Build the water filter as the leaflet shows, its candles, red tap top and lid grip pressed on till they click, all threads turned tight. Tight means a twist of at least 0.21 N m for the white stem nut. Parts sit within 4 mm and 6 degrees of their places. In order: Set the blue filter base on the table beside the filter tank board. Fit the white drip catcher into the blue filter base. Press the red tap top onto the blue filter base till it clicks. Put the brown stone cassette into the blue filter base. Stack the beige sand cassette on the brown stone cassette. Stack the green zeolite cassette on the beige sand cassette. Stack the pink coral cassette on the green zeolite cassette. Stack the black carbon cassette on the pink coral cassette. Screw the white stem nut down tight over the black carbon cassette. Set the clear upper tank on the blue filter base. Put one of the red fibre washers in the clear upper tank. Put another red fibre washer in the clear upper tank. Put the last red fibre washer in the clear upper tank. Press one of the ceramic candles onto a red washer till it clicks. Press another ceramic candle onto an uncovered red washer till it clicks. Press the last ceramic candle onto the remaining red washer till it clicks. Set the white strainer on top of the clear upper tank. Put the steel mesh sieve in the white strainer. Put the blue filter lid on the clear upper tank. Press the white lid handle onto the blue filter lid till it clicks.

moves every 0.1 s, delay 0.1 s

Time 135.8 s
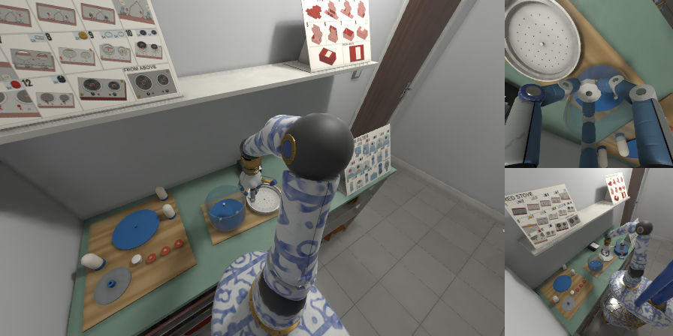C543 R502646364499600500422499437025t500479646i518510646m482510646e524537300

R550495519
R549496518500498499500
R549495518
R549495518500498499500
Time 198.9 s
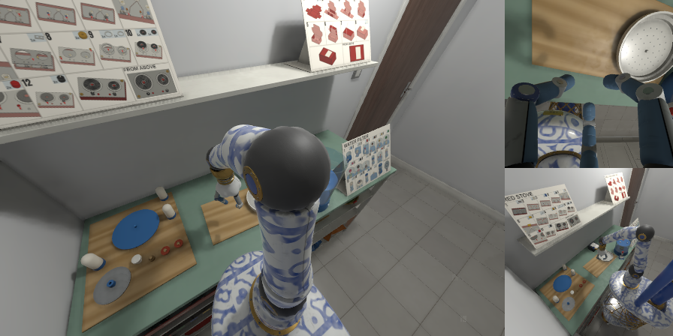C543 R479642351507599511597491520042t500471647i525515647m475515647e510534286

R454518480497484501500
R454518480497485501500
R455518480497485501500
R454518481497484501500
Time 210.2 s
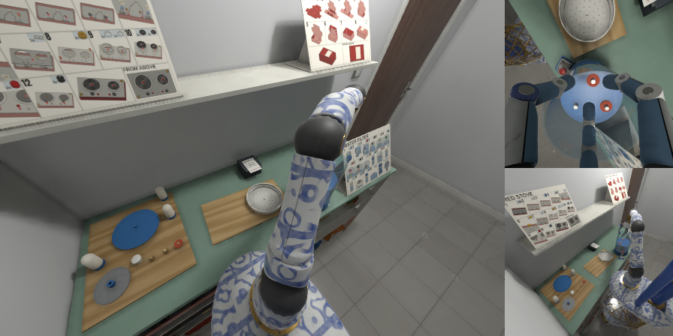C543 R559610387474597501542511590041t500471646i525514647m475515647e531545318

R453503479502491498500
R453513480501491498500
R454518481501491498500
R454520480502490498500
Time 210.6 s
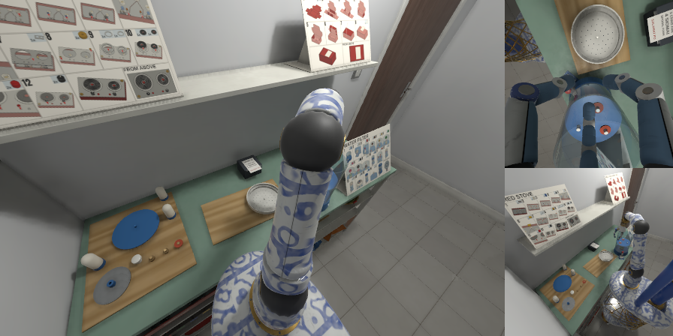C543 R541614379477597501531507595041t500471646i525514647m475515647e524539306

R454521480502491498500
R455521481501491498500
R455521481501491498500
R455520480501491498500
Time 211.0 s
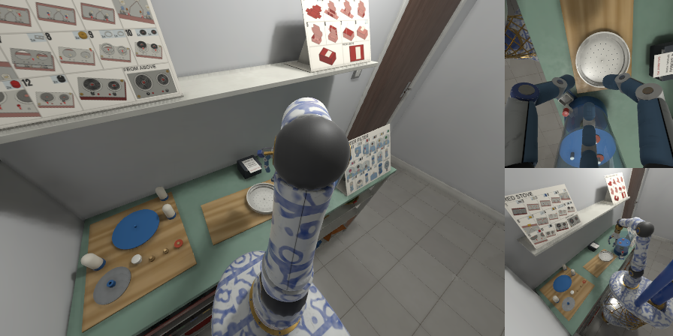C543 R518625369481598500516503599041t500471646i525514647m475515647e519534293

R455520480501491498500
R454520481501491498500
R455521481502491498500
R455521481502491498500
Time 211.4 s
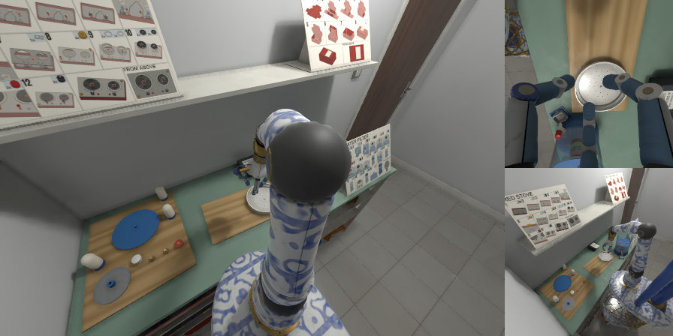C543 R497634360486599500502500600041t500471646i525514647m475515647e516534288

R455520481501491498500
R455521481501491498500
R455520481501491498500
R455520481501491498500
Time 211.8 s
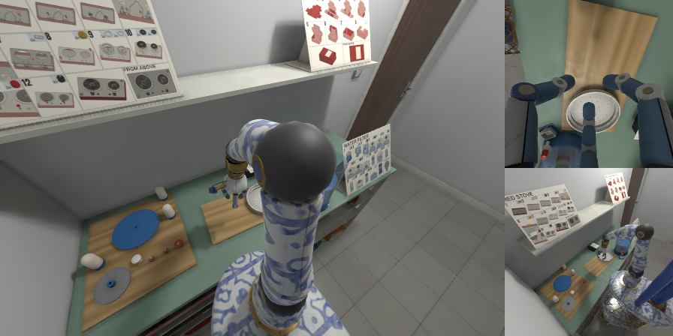C543 R480643353489599500490498599041t500471646i525514647m475515647e513534289

R455521481500491499500
R455521480500491499500
R454521480501491498500
R454521481501491498500
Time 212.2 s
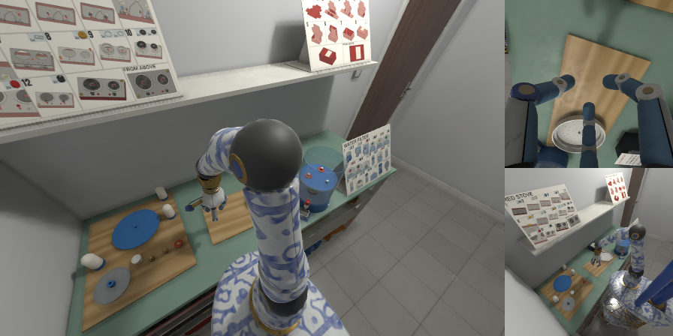C543 R457653343494600500474498596041t500471646i525514647m475515647e502537297

R454520482500491499500
R455521481500491499500
R455521481501491498500
R455520481501491498500
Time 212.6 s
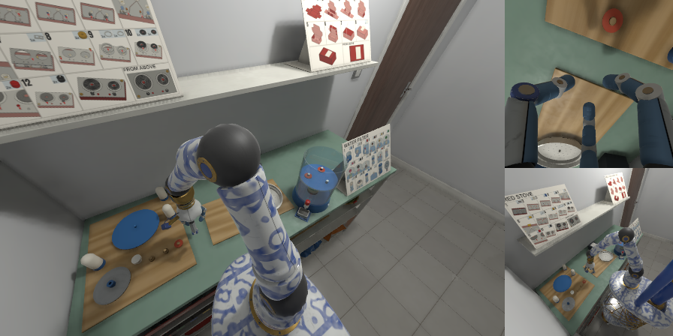C543 R440662335497600500462499593041t500471646i525514647m475515647e492541302

R457520482500492499500
R465516485500493499500
R475511490500495499500
R487506495
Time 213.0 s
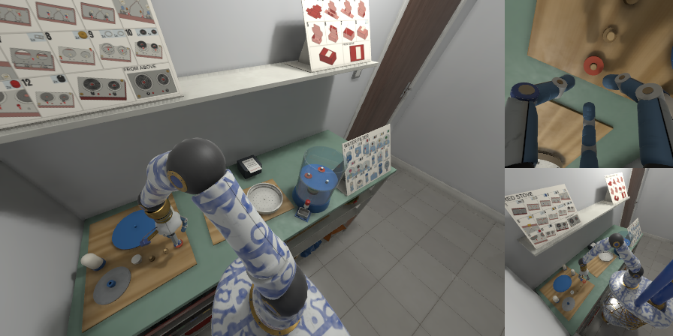C543 R423670328501600500452500587041t500471646i525514647m475515647e477549304

R497502499500499501500
hold
hold
R500509500
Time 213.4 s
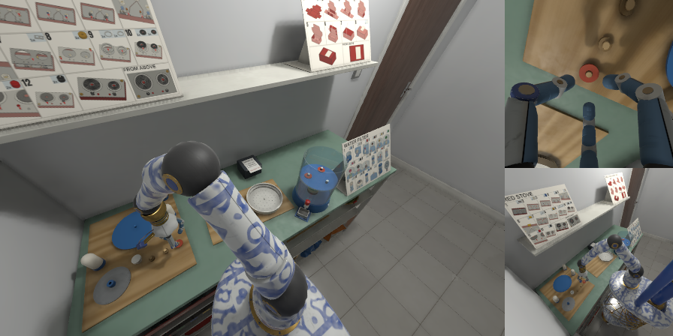C543 R421671327500600500450500587041t500471646i525514647m475515647e475551305

R500519500
R499523500
R500522500
R500518500
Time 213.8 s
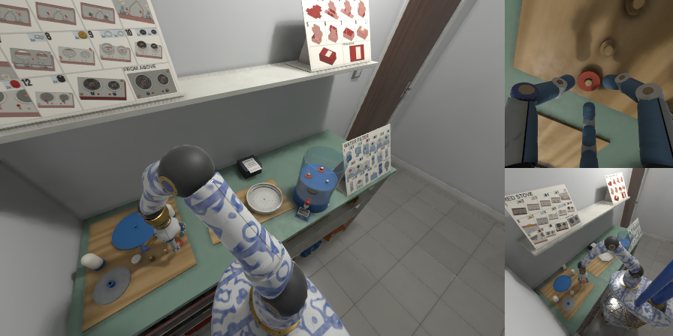C543 R420679327500600500450500587041t500471646i525514647m475515647e471554306

R500512500
R500506500
hold
hold
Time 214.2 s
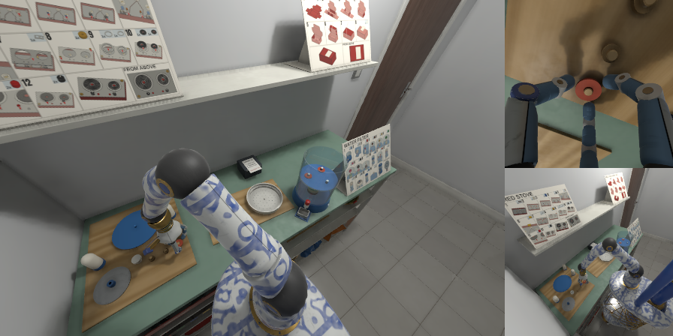C543 R420683327500600500450500587041t500471646i525514647m475515647e468557308

Rt500503500i497498500m503498500
Rt500508500i493496500m507495500
Rt500512500i489494500m511494500
Rt500509500i492496500m508496500
Rt500502499i496498498m505497498
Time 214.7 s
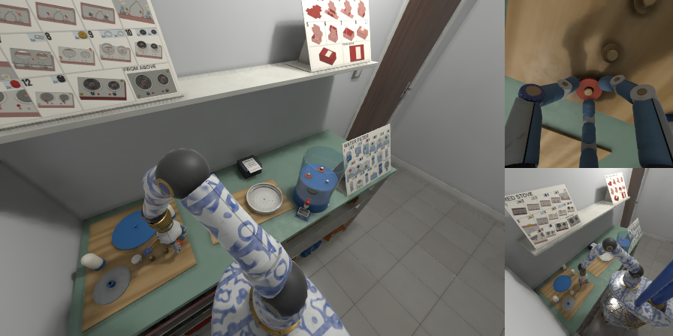C543 R420683327500600500450500587029t500478647i519511647m480511648e468557308

Rt500503497i494496496m507495495
hold
Ri495498497m506496496
Rt500504499i494497498m506497498
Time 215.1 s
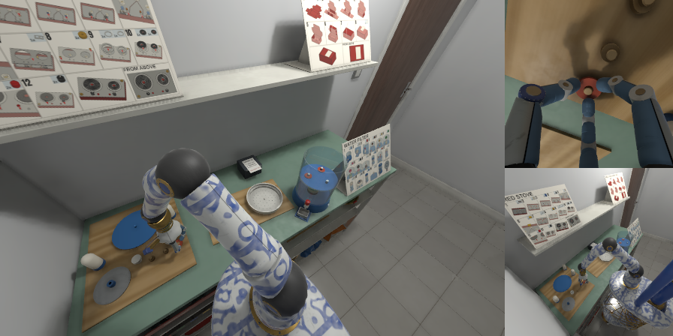C543 R420683327500600500450500587022t500480645i517509645m483509645e468557308

Rt500504499i494497498m506497498
hold
R501501500
R501495500
R501488501
R506479504500499500500
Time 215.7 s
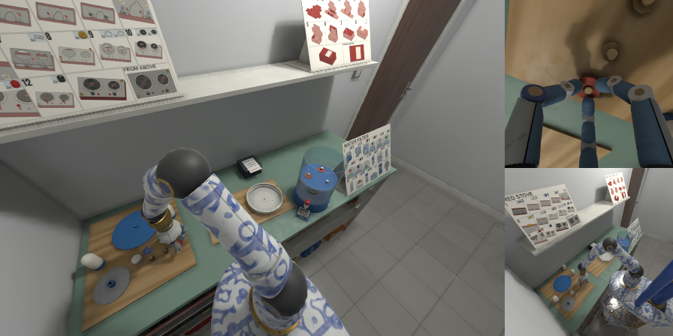C543 R421681327500600500450500587021t500482645i517508646m483508645e470556307

R514474510499497499500
R525475519499495499500
R535477527498493499500
R540477531497492499500
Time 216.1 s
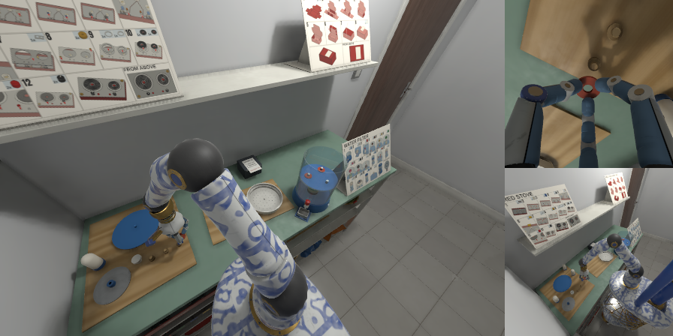C543 R429671333500600499445501584021t500482645i517508646m484508645e481549308

R541478531498492498500
R540479530498491498500
R540479529498491498500
R542478529498492498500
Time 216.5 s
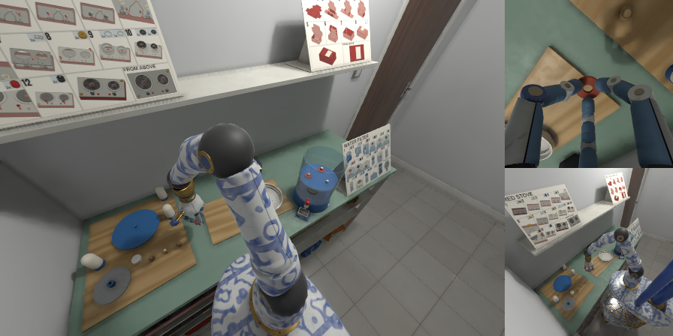C543 R444662345502600496436504577021t500482645i517508646m484508645e491545310

R543478527497492499500
R543478525497492499500
R544479524498492498500
R544479524498492498500
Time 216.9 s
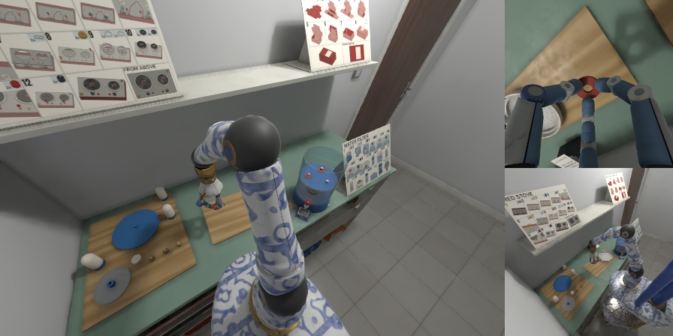C543 R463652357503600492427508568021t500482645i517508646m484508645e502542309

R544478523497492499500
R545478522497492499500
R545479520498492499500
R546479518497492499500
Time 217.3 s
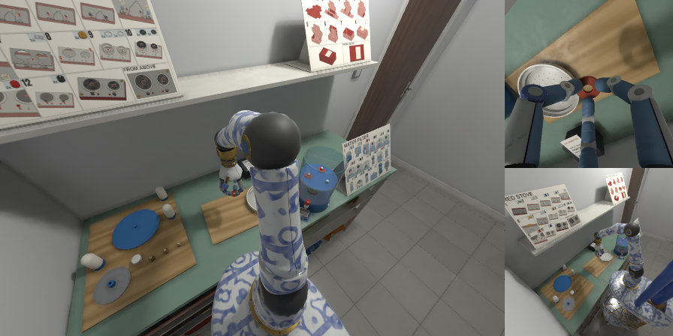C543 R486641368505599489418511556021t500482645i517508646m484508645e511540309

R547479516497492498500
R547479516497491499500
R547478516497492499500
R548478515497492499500
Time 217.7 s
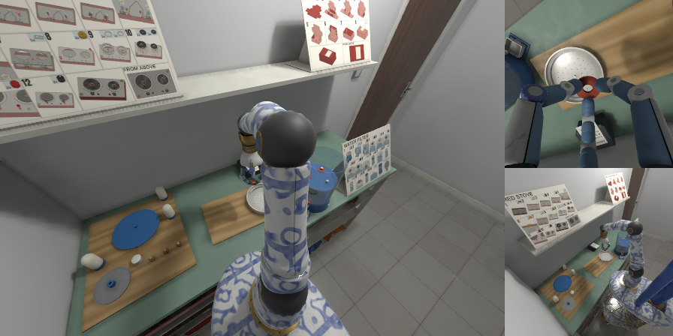C543 R504633374507599486412513546021t500482645i517508646m484508645e515540309

R548479513498492499500
R548479511498492499500
R548479510497492500500
R549480509497492500500
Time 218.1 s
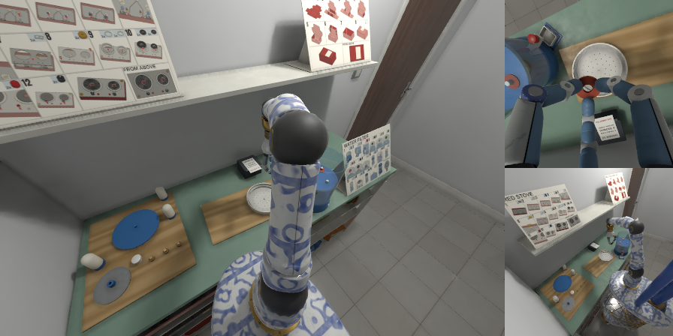C543 R526623380509598483407515534021t500482645i517508646m484508645e521541312

R549480507497492499500
R549479507497492499500
R548481507497492500500
R549491506496492500500
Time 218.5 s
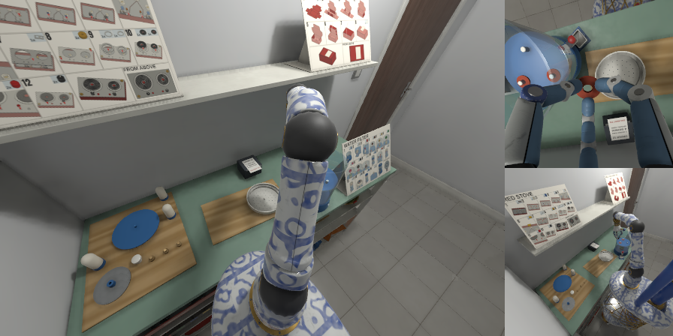C543 R548614384511597480403515521021t500482645i517508646m484508645e527544317

R550503504496492500500
R545520503497493500500
R539534502498493500500
R533542501499494500500
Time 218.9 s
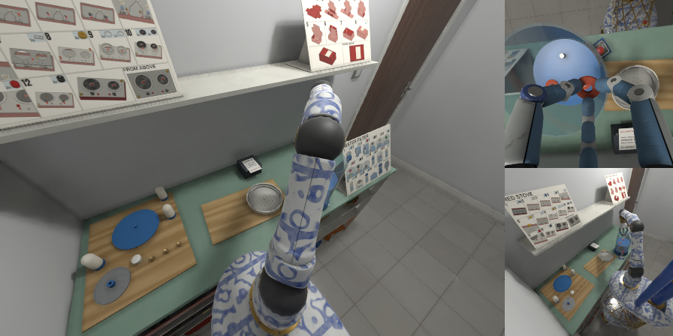C543 R569615385512596476401515509021t500482645i517508646m484508645e535550323

R528543500499495499500
R522535500499496499500
R515525500
R507514500500499500500
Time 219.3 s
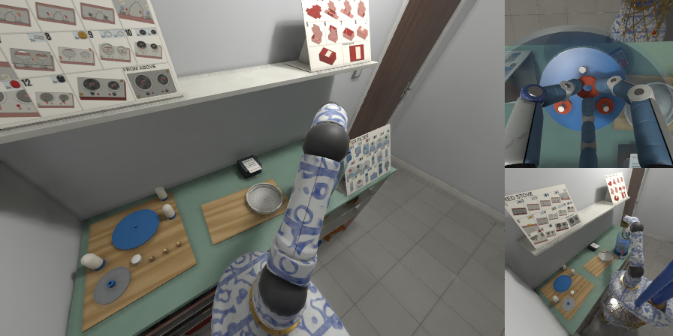C543 R583632385514596474401514501021t500482645i516508646m484508645e542556328

hold
hold
hold
R502503494
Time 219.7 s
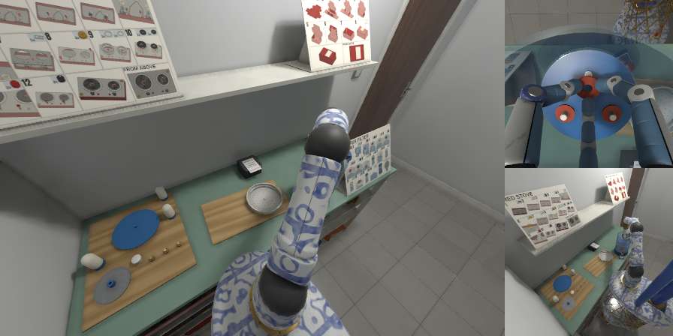C543 R585636385514596474401514500021t500482645i516508646m484508645e543557329

R505506489
R504506491
R501507497
R500508500
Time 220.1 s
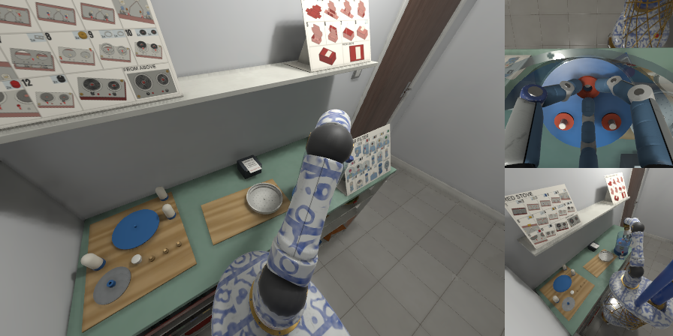C543 R586638382514596474401514500021t500482645i516508646m484508645e543556328

R500507500
R500507500
R500507500
R500504500
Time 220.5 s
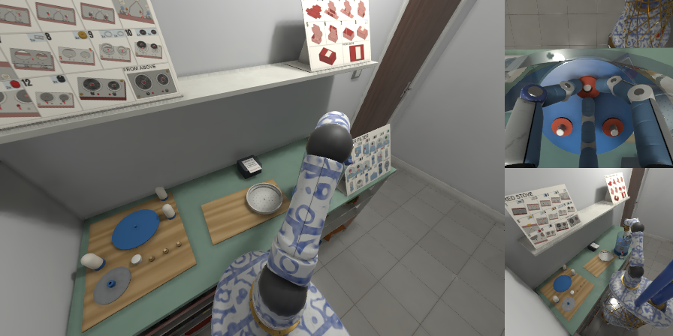C543 R586642382514596474401514500021t500482645i517508646m484508645e544556328

hold
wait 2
Rt500500499i497500499m502500499
Rt500495501i503503500m496503500
Rt500491501i507506501m492506501
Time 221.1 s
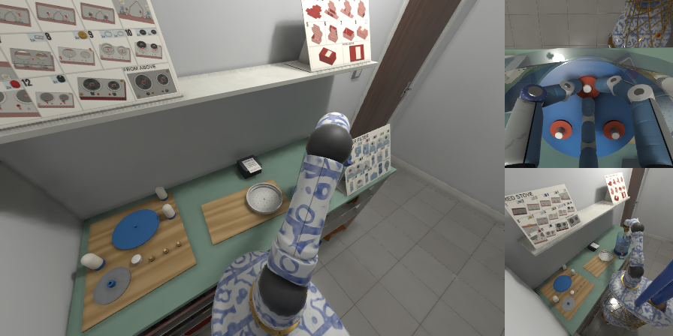C543 R586642382514596474401514500021t500481645i517508646m484508645e544556328

Ri508506502
Ri506504501
hold
hold
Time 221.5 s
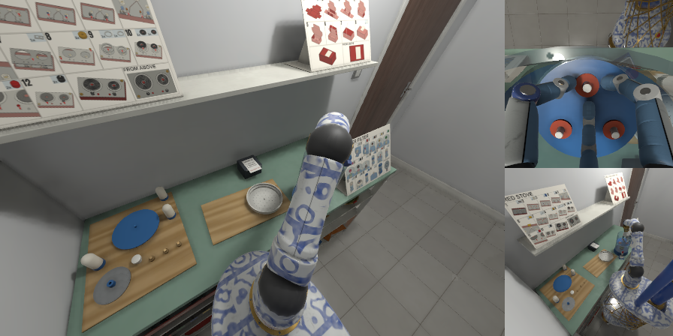C543 R586642382514596474401514500039t500473646i524514647m476514646e544556328

hold
hold
R497488505
R494474510
R492462507
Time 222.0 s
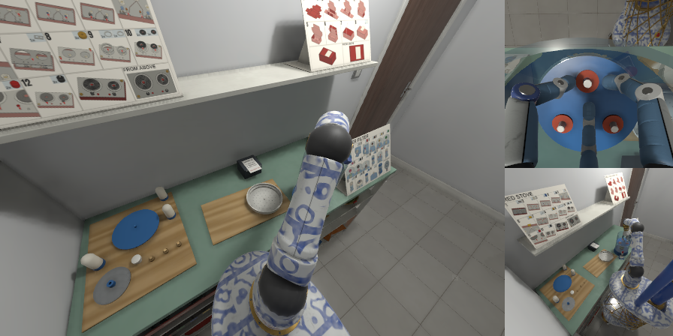C543 R585639384514596474401514500039t500472646i524514647m476514646e543556328

R489454502500501500500
R481453499500503500500
R472456497500504500500t500497500i503501500m497502500
R463463495500505500500
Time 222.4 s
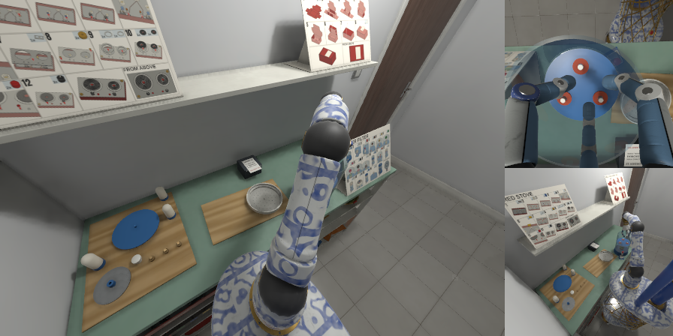C543 R576617384514596475401515503040t500472646i525514647m476514646e538551324

R456473494500506501500
R451488494500507501500
R449502494500507501500
R449511494500507501500
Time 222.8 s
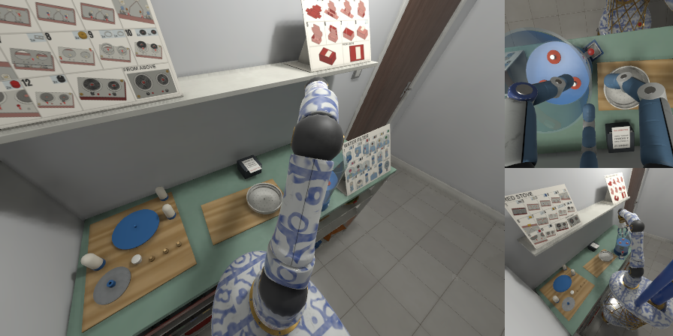C543 R558610382511596475402515512046t500470646i527515647m473516646e532547320

R450516494500507501500t500497500i502501500m498501500
R450518494500507501500
R450518494500507501500
R450518494500506501500
